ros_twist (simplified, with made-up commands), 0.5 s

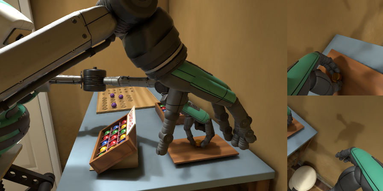R 520 -377 216, 0 0 -100, 100 0 0, 96, tips 15 -12 123, 21 106 124, 4 106 125, -13 107 122, -28 104 102. L 676 -88 35, 1 -1 -100, -87 50 -1, 17, tips 15 -32 124, 23 -63 125, 6 -63 125, -10 -40 61, -21 -40 55. Base. Camera 379 -637 377, 21 94 -28, 97 -23 -5

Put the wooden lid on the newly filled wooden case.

right_twist: {linear: {x: 0.000, y: 0.000, z: 0.000}, angular: {x: 0.00, y: 0.00, z: 0.00}}
right_gripper: {position: 0.096}
right_thumb: {thumb_x: 0.000, thumb_y: 0.000, thumb_z: 0.000}
right_index: {index_x: 0.000, index_y: 0.000, index_z: 0.000}
right_middle: {middle_x: 0.000, middle_y: 0.000, middle_z: 0.000}
right_ring: {ring_x: 0.000, ring_y: 0.000, ring_z: 0.000}
right_little: {little_x: 0.000, little_y: 0.000, little_z: 0.000}
left_twist: {linear: {x: 0.003, y: 0.046, z: 0.109}, angular: {x: 0.00, y: 0.00, z: 0.37}}
left_gripper: {position: 0.001}
left_thumb: {thumb_x: 0.002, thumb_y: -0.016, thumb_z: -0.007}
left_index: {index_x: 0.000, index_y: 0.011, index_z: -0.001}
left_middle: {middle_x: -0.002, middle_y: 0.009, middle_z: -0.002}
left_ring: {ring_x: 0.000, ring_y: -0.002, ring_z: -0.008}
left_little: {little_x: -0.001, little_y: 0.000, little_z: -0.006}
cmd_vel: {linear: {x: 0.000, y: 0.000}, angular: {z: 0.000}}
